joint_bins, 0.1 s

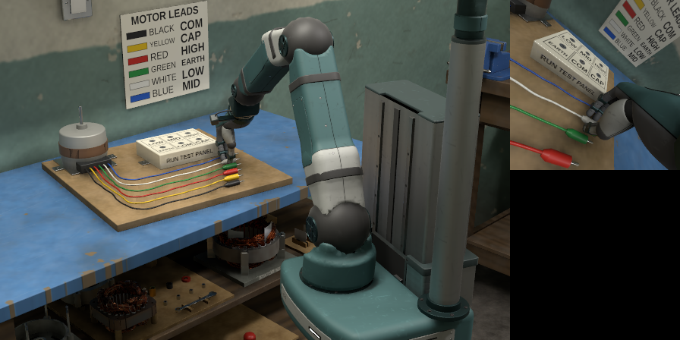R joints 91 21 104 18 -2, 59 -585 33, -2 -1 -100, 0 -100 1, 13, tips 15 33 125, 24 60 126, 6 60 125. Torso joints 478. Base. Camera 706 1190 760, -35 -86 -37, -93 38 0

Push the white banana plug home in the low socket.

128 128 128 128 128 29 128 128 128 128 126 128 128 128 128 128 128 128 128
